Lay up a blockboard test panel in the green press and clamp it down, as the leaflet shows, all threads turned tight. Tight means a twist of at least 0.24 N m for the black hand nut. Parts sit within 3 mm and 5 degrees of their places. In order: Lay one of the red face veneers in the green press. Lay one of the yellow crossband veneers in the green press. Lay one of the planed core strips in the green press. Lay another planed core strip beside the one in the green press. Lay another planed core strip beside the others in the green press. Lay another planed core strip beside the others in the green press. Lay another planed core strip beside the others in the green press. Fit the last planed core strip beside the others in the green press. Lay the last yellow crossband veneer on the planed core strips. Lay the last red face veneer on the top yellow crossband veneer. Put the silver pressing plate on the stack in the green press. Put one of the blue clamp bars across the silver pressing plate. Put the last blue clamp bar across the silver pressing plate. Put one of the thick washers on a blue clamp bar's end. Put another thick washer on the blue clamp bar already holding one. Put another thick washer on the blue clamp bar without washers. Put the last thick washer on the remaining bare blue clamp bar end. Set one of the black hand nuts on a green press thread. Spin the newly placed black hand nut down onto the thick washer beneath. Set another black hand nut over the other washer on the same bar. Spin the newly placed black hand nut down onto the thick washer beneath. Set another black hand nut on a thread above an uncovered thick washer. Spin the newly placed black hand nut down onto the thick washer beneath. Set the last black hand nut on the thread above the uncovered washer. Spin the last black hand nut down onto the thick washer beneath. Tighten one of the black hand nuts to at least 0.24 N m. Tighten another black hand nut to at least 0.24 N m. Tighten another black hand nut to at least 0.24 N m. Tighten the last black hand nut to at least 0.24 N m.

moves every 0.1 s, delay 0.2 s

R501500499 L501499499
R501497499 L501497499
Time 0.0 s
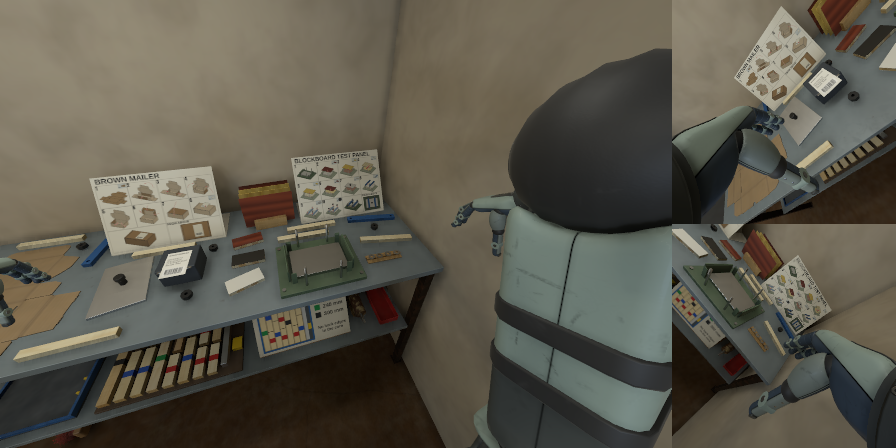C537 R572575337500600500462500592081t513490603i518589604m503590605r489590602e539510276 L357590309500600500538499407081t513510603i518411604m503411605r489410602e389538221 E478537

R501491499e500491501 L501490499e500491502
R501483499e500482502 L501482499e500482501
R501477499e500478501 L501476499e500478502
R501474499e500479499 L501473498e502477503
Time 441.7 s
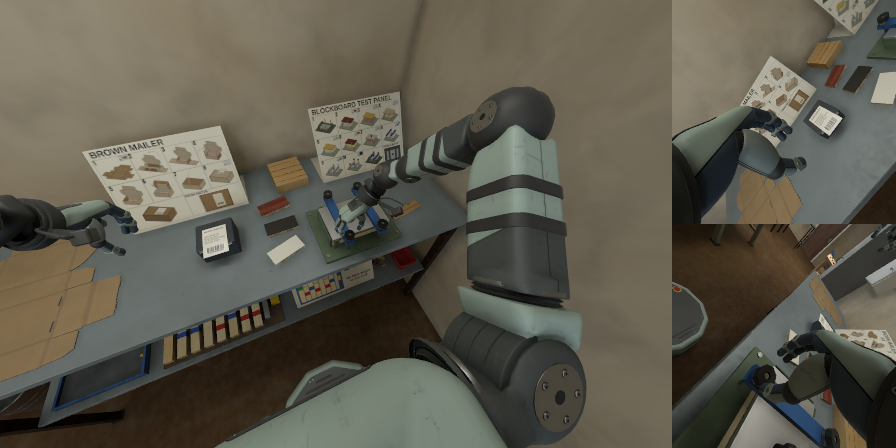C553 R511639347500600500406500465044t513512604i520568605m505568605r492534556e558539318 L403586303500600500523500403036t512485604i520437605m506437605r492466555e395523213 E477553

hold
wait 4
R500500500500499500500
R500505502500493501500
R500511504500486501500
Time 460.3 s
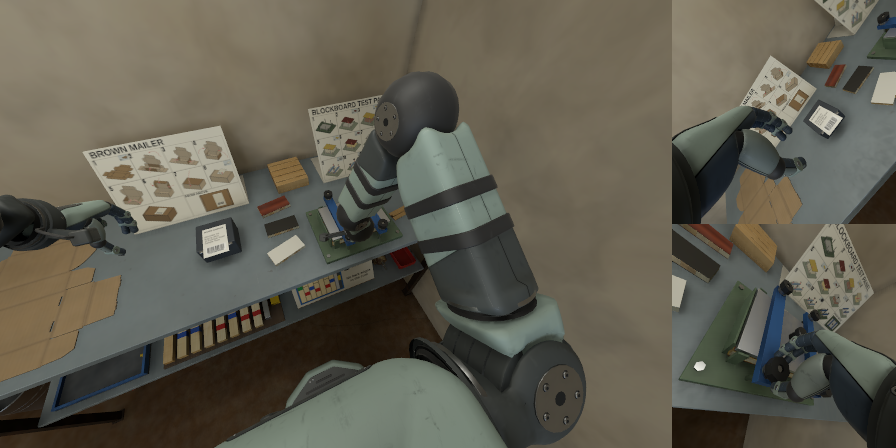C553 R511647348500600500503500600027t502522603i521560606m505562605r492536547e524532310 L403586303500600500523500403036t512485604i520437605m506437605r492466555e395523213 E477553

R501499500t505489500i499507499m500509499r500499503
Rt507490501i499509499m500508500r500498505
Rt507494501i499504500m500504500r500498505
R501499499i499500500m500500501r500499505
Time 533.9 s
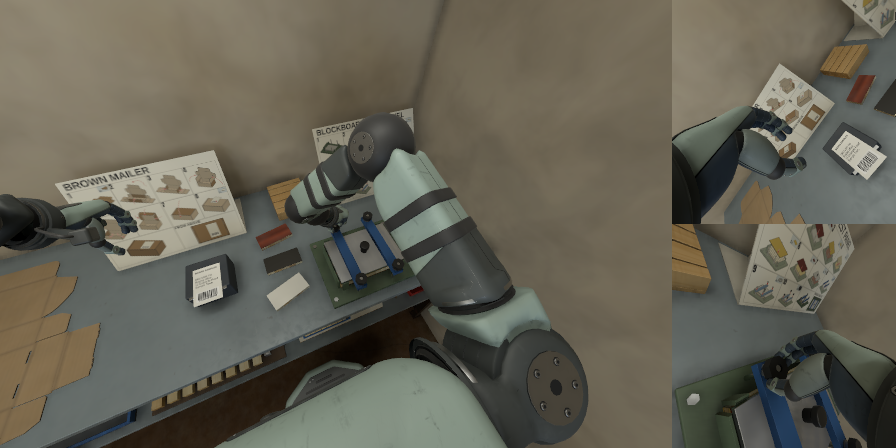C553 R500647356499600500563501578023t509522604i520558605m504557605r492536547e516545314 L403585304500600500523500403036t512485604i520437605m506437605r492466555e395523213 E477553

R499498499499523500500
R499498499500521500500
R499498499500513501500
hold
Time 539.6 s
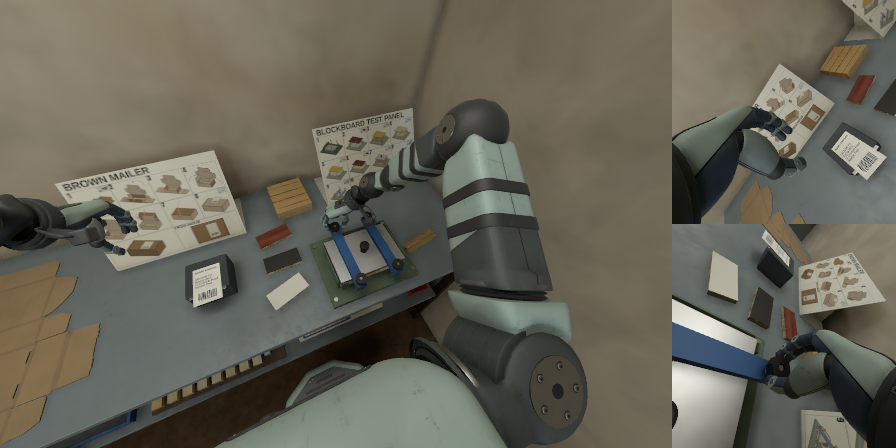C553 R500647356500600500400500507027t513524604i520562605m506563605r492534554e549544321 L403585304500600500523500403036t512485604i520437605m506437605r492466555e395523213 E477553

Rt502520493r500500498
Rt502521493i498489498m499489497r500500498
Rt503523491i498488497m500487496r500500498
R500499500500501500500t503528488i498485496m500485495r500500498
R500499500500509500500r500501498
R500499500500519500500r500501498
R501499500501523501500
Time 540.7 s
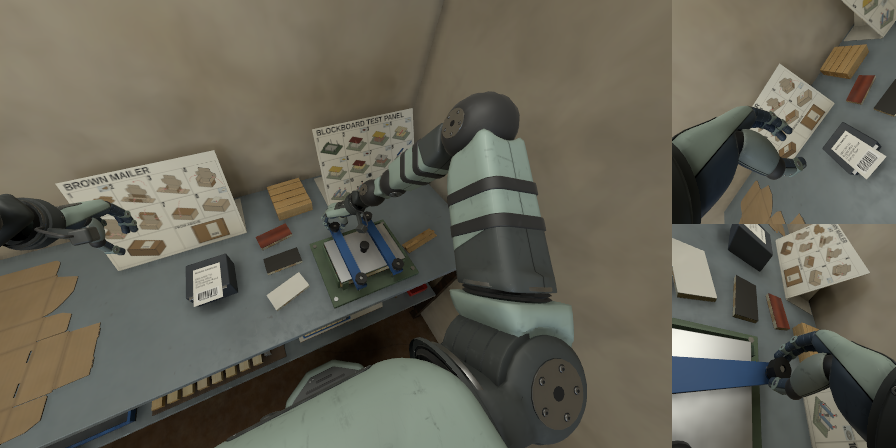C553 R500647356499600500405499532024t507525604i521559605m506564605r492535548e550540320 L403585304500600500523500403036t512485604i520437605m506437605r492466555e395523213 E477553

R502499503501513500500t512529488
R503499503500510500500
R503499503500509500500
R502500502501509500500t512529487i496486496m500486495
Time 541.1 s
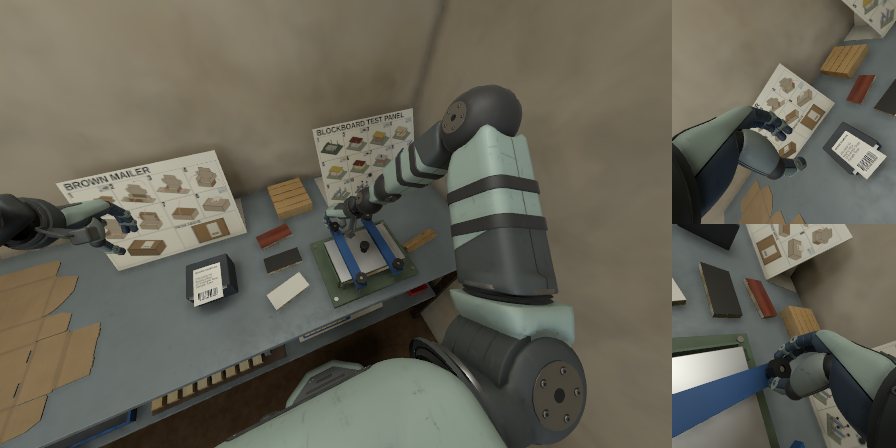C553 R500647356499600500420499560025t508524604i521559605m505563605r492536547e549538319 L403585304500600500523500403036t512485604i520437605m506437605r492466555e395523214 E477553

R501500500501510500500
R501499499500515500500m501490497
R500500499500521500500
R500500500500518500500
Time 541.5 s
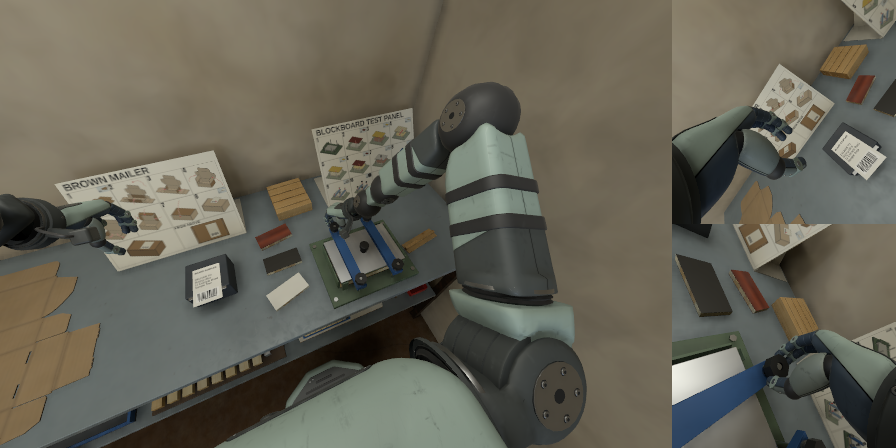C553 R500647356499600500428499570024t511524604i521561605m504560605r492536547e547537319 L403585304500600500523500403036t512485604i520437605m506437605r492466555e394523213 E477553

R500499500500512500500
R500500500500509500500
R501500500500509500500t513529487m499489496
R501499500500509500500
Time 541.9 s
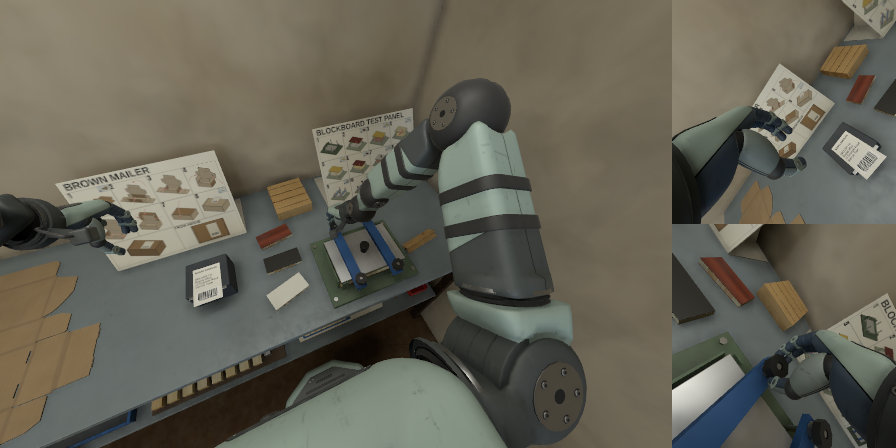C553 R500647356499600500445499584024t509524604i521561605m506560605r492536547e543536318 L403585304500600500523500403036t512485604i520437605m506437605r492466555e395523213 E477553

R500500500500509499500e493501500
R500500500500509500500
R501499500500509500500
R501499501500509500500
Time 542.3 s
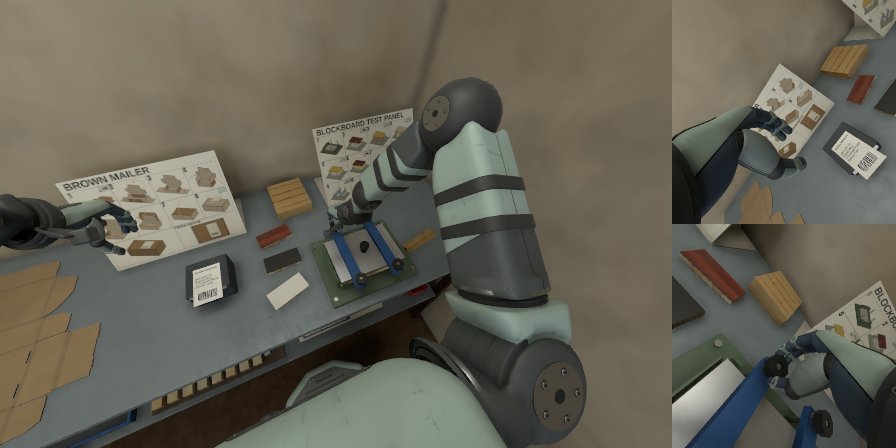C553 R500647356500600500457500590024t510524604i521561605m505560605r492536547e540536317 L403585304500600500523500403036t512485604i520437605m506437605r492466555e395523213 E477553

R501500501500509500500t514529486i497484495
R501499501501509500500
R501499501500509500500
R501499501500509500500
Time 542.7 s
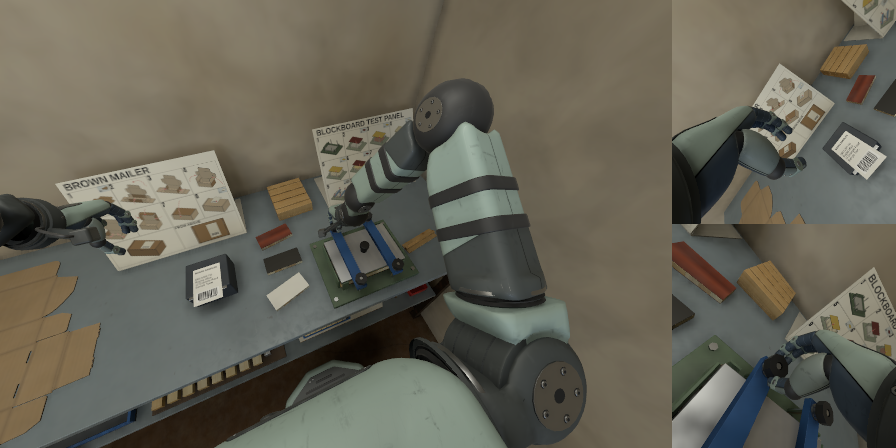C553 R500647356499600500468500595024t510524604i521561605m505560605r492536547e538536317 L403586304500600500523500403036t512485604i520437605m506437605r492466555e395523213 E477553

R501500500500499500500
Rt515530486
hold
hold
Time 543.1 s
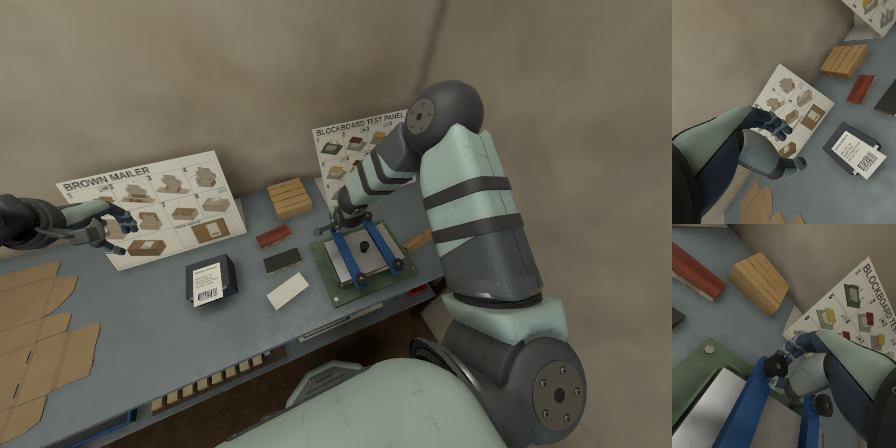C553 R500647356499600500474500597024t510524604i521561605m505560605r492536547e536536317 L403586304500600500523500403036t512485604i520437605m506437605r492466555e395523213 E477553

hold
R500499500500504500500
R500499500500507499500
R500499500500509499500t514530486i496482495
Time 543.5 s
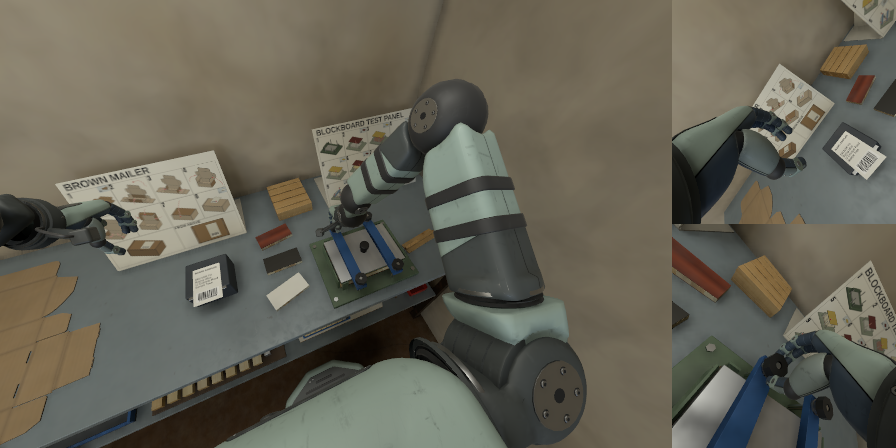C553 R500647356499600500472500596024t512524604i521561605m505560605r492536547e536536317 L403585304500600500523500403036t512485604i520437605m506437605r492466555e395523213 E477553

R500499500500509500500
R500499500500509500500
R501499500500508500500
R501499500500506500500
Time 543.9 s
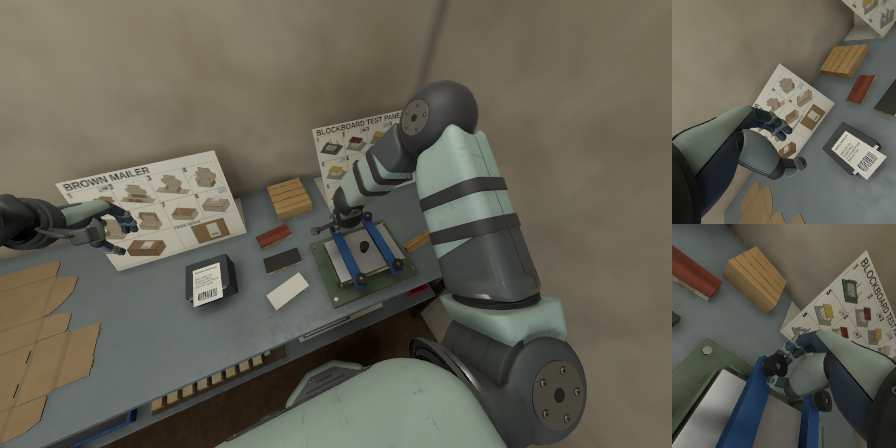C553 R500647356500600500482500598024t512524604i521561605m505559605r492536547e533536316 L403586304500600500523500403036t512485604i520437605m506437605r492466555e395523213 E477553

hold
hold
R501499501500504501500
R501499501500506501500
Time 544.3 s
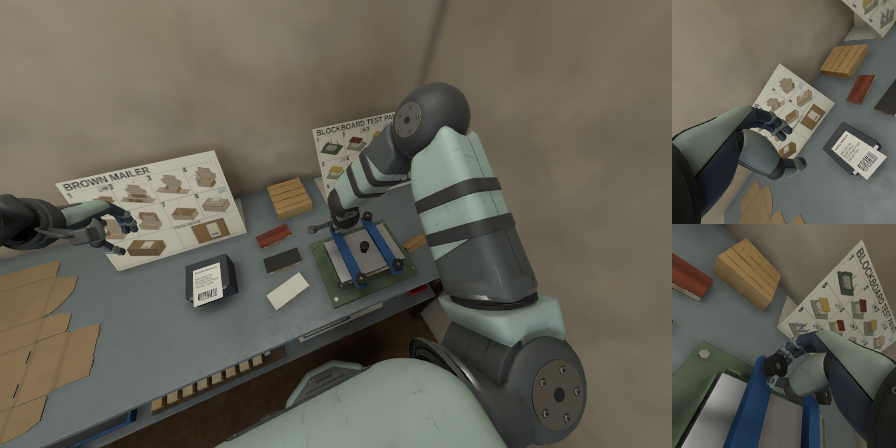C553 R500647356500600500490500599024t512524604i521561605m505559605r492536547e531536316 L403586304500600500523500403036t512485604i520437605m506437605r492466555e395523213 E477553

R501499500500507500500
R501499501500508500500
hold
hold
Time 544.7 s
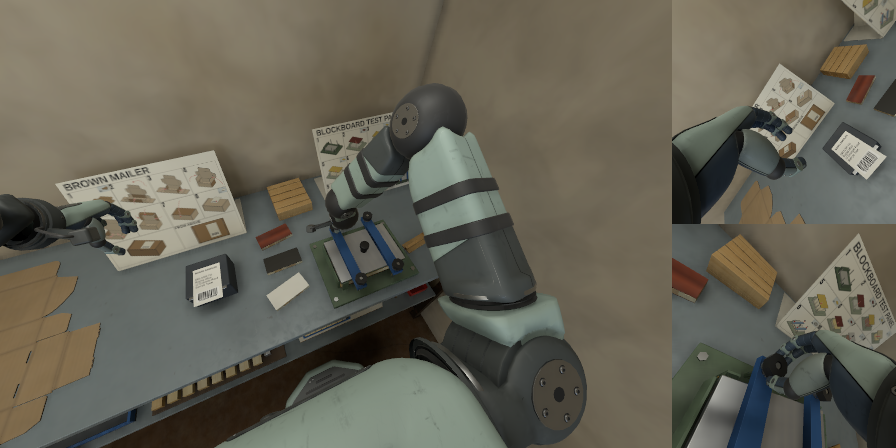C553 R500647356499600500495500600024t512524604i521561605m505559605r492536547e530537316 L403585304500600500523500403036t512485604i520437605m506437605r492466555e395523213 E477553

hold
R501499501501504500500
R501499501501506499500
R500499501500507499500
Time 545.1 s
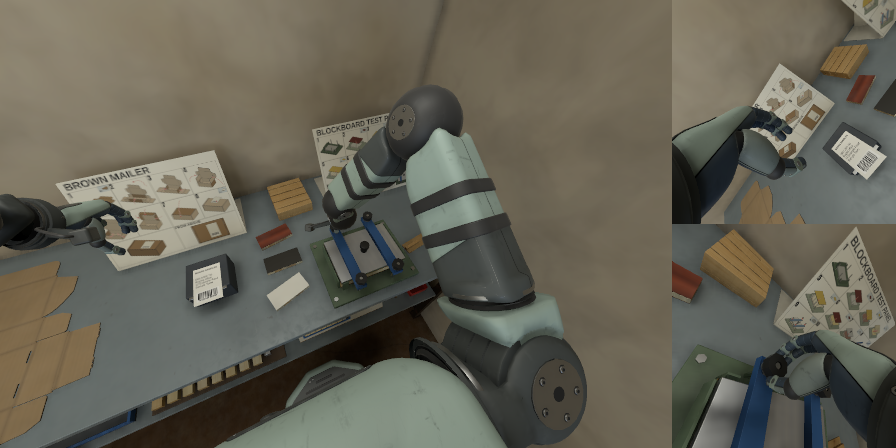C553 R500647356499600500499500600024t512524604i521561605m505559605r492536547e529537316 L403585304500600500523500403036t512485604i520437605m506437605r492466555e395523213 E477553

R501499501500507500500
R501499501500505500500
R501499501500503500500t515530485m500491497
hold
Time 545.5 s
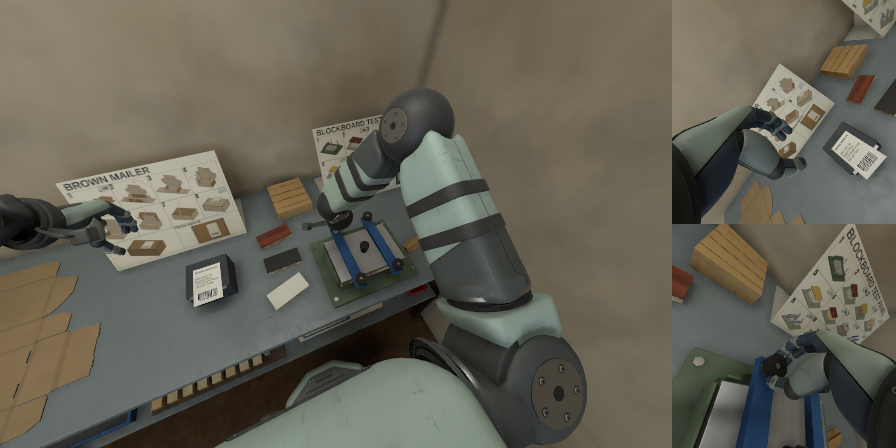C553 R500647356500600500506500600024t511524604i521561605m505559605r492536547e526538315 L403586304500600500523500403036t512485604i520437605m506437605r492466555e395523213 E477553

hold
R501500500500500500500
hold
hold
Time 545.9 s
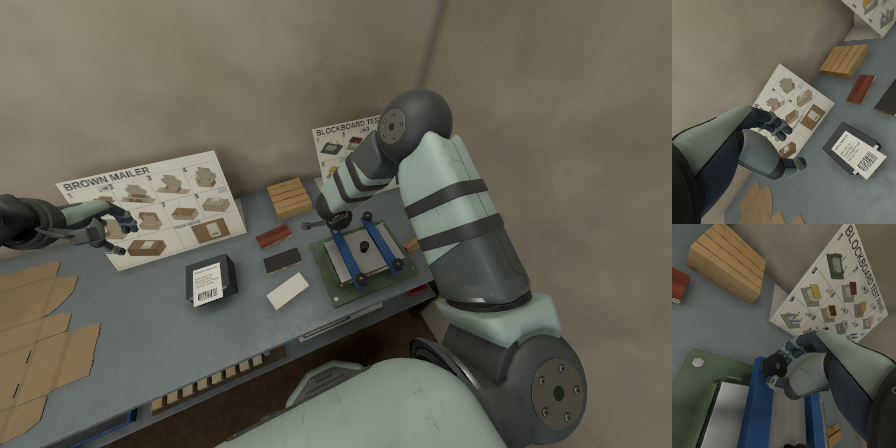C553 R500647356500600500507500600024t512524604i521561605m505559605r492536547e526538315 L403586304500600500523500403036t512485604i520437605m506437605r492466555e395523213 E477553

hold
R501499500t510519493i497488497m499495498
R501499501500501500500t502503500i499498500m500499500
R501499501500500500500t500499500i500501500m500501500
R501498500500499500500
R501499500500498500500t501501499i500501500m500501500
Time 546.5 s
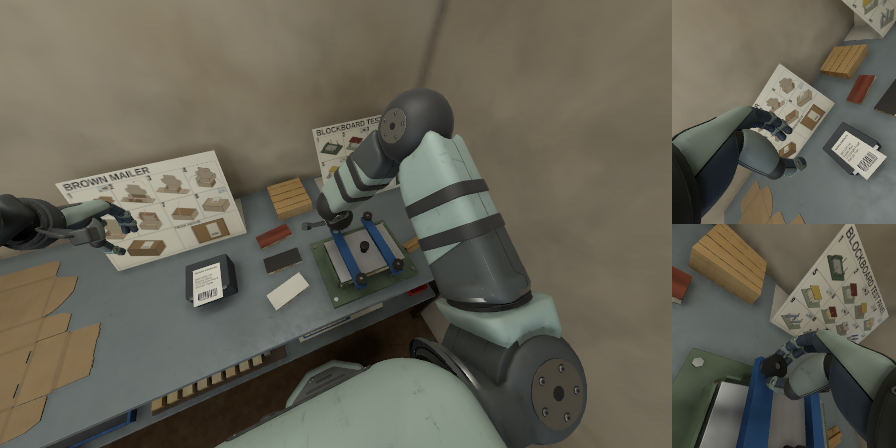C553 R500647356500600500506500600026t511522604i521562605m505560605r492536547e526538315 L403586304500600500523500403036t512485604i520437605m506437605r492466555e395523213 E477553

R501499500t501500500i500501500m500502500
R501499499500499500500t502498500i500504500m500504500
Rt502491500i500507500m500508500r500499503
Rt502489500i499505500m500506500r500498505
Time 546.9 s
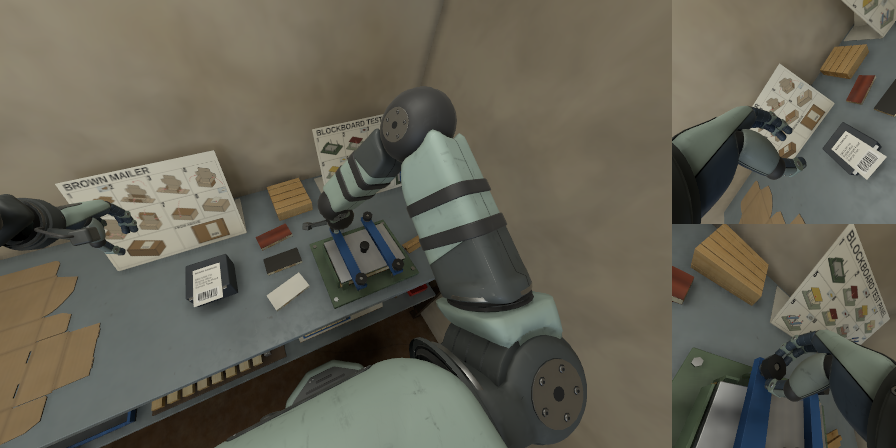C553 R500647356500600500504500600030t511520604i521563605m505561605r492536547e527537315 L403586304500600500523500403036t512485604i520437605m506437605r492466555e395523213 E477553

Rt501493500i499502500m500503500r500498506
Rt500498500i499499500m500499500r500499505
Rt500501500i500498500r500500504
R500499499i500498500
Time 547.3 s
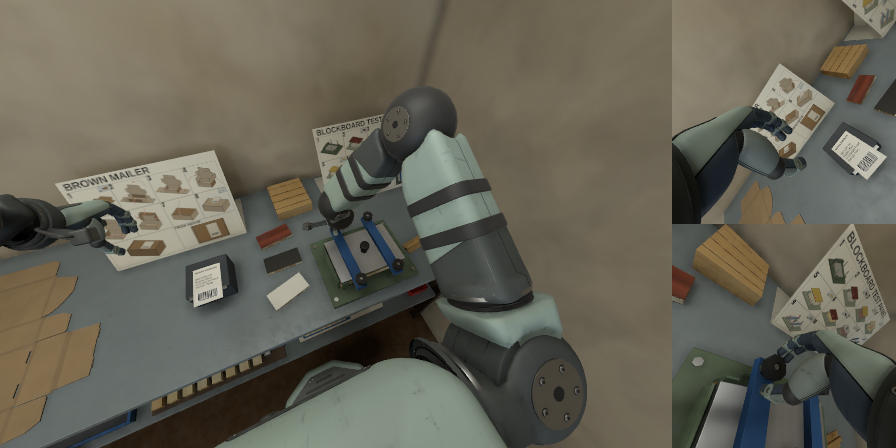C553 R500647356500600500503500600045t513511604i520569605m505568605r492534552e527537315 L403586304500600500523500403036t512485604i520437605m506437605r492466555e395523213 E477553

hold
hold
hold
R501490499
R502478498
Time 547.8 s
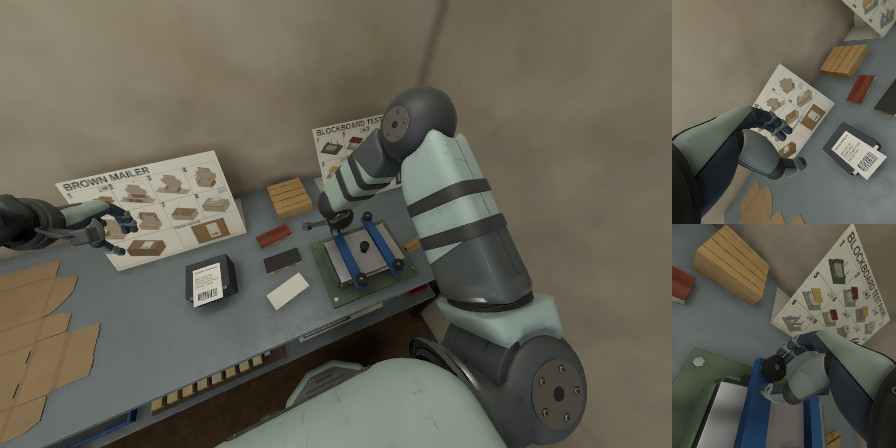C553 R500646356500600500503500600042t513512604i520567605m505566605r492534555e527537315 L403586304500600500523500403036t512485604i520437605m506437605r492466555e395523213 E477553

R504466494
R505457489
R507454484
R508455482
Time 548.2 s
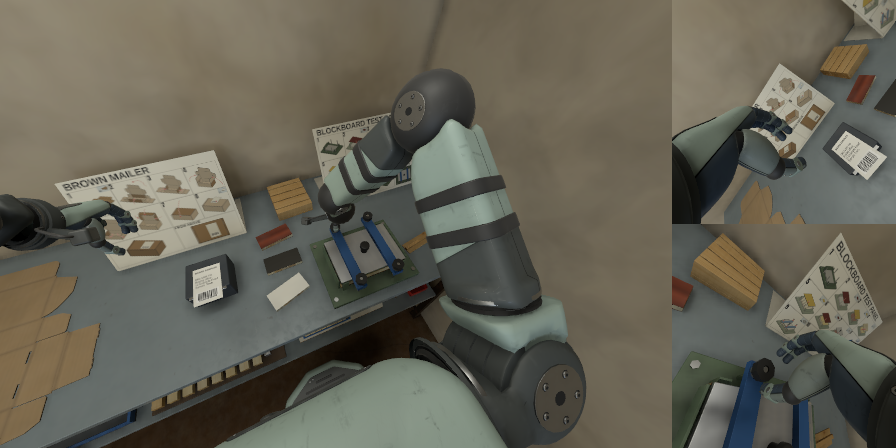C553 R500638355500600500503500600042t513512604i520567605m505566605r492534555e530530311 L403586303500600500523500403036t512485604i520437605m506437605r492466555e395523212 E477553

R508460483
R507466485
R505476489
R504486493
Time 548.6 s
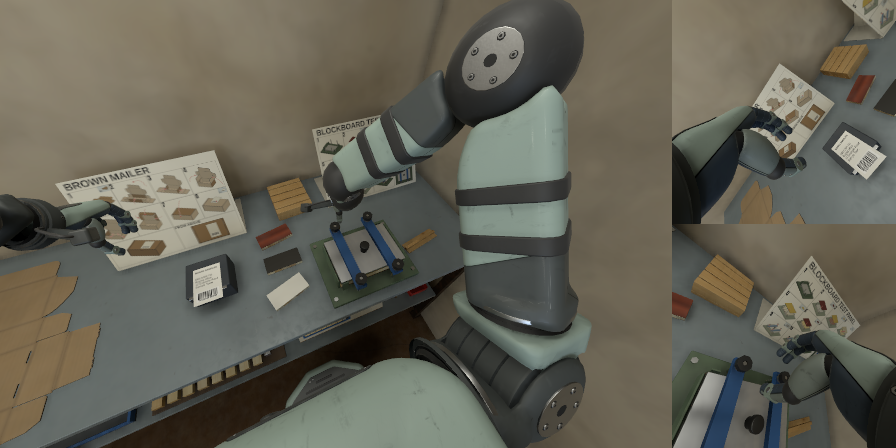C553 R503618348500600501503499600042t513512604i520567605m505566605r492534555e538515300 L403585304500600500523500403036t512485604i520437605m506437605r492466555e395523213 E477553

R503492496
R502495499
R501498499
hold
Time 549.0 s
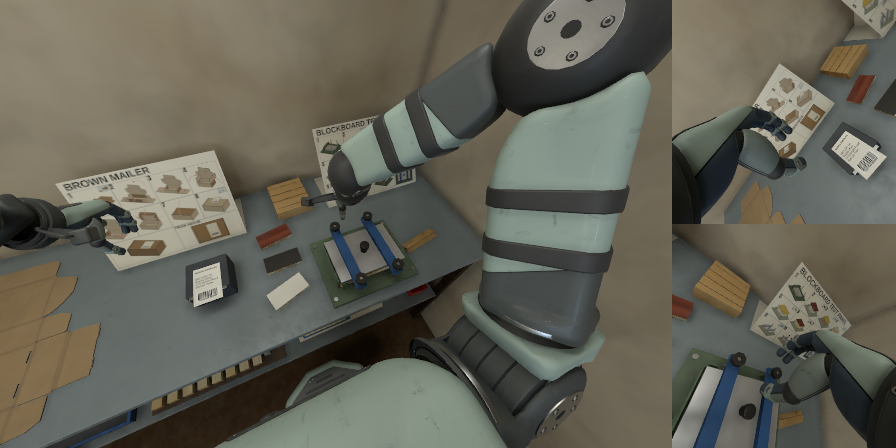C553 R504611345500600500503500600042t513512604i520567605m505566605r492534555e542511294 L403586304500600500523500403036t512485604i520437605m506437605r492466555e395523213 E477553

hold
hold
hold
hold
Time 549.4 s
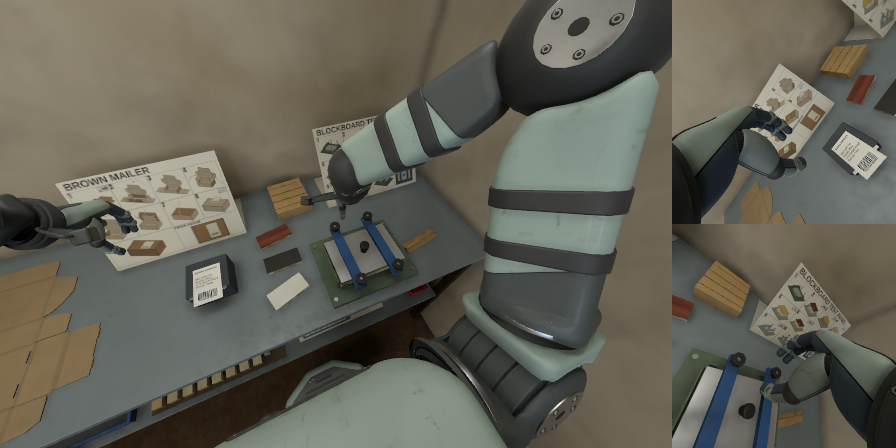C553 R504610345500600500503500600042t513512604i520567605m505566605r492534555e542510294 L403586304500600500523500403036t512485604i520437605m506437605r492466555e395523213 E477553

hold
hold
hold
hold
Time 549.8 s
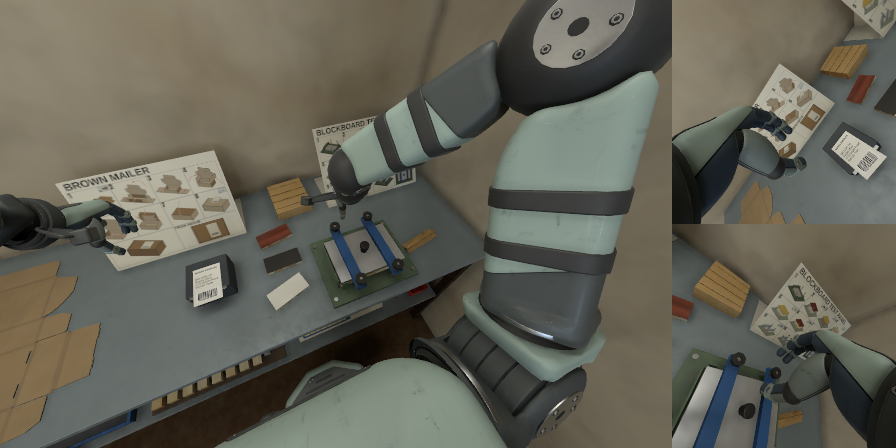C553 R504610345500600500503500600042t513512604i520567605m505566605r492534555e542510294 L403586304500600500523500403036t512485604i520437605m506437605r492466555e395523213 E477553

done
